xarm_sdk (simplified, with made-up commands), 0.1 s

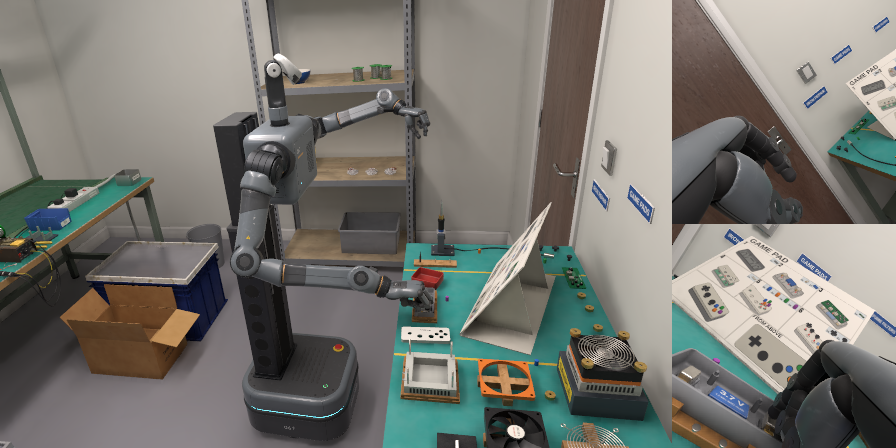R 566 -334 37, 51 7 -86, 86 1 52, 0, tips 23 43 81, 24 48 124, 6 44 75, -13 40 67. L 498 421 356, 37 -22 -90, -86 27 -42, 7, tips 16 -29 124, 25 -63 125, 6 -44 75, -13 -40 67. Base. Camera 646 -1534 910, -24 87 -44, 97 23 -8
right.set_servo_cartesian([565.8, -333.9, 36.7, 148.9, -3.2, 92.4])
right.set_gripper_position(0)
right.move_thumb(23.1, 43.2, 80.8)
right.move_index(23.5, 47.7, 123.9)
right.move_middle(5.6, 44.0, 75.2)
right.move_ring(-13.1, 40.4, 67.3)
left.set_servo_cartesian([498.2, 420.9, 355.6, -154.9, -4.9, -109.8])
left.set_gripper_position(64)
left.move_thumb(16.2, -29.5, 123.9)
left.move_index(24.9, -62.6, 125.1)
left.move_middle(5.6, -43.7, 74.7)
left.move_ring(-13.1, -40.4, 66.5)
base.move(0.0, 0.0, 0.0)

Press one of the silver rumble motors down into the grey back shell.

right.set_servo_cartesian([562.8, -334.9, 32.9, 149.2, -3.1, 92.4])
right.move_thumb(24.0, 43.3, 80.5)
right.move_index(23.4, 47.3, 123.5)
right.move_middle(5.6, 43.7, 75.3)
right.move_ring(-13.0, 39.6, 67.8)
left.set_servo_cartesian([498.4, 421.1, 355.4, -154.9, -4.9, -109.8])
left.set_gripper_position(66)
left.move_thumb(16.3, -29.5, 123.9)
left.move_index(24.6, -62.1, 124.9)
left.move_middle(5.6, -43.9, 74.3)
left.move_ring(-13.2, -40.5, 66.1)
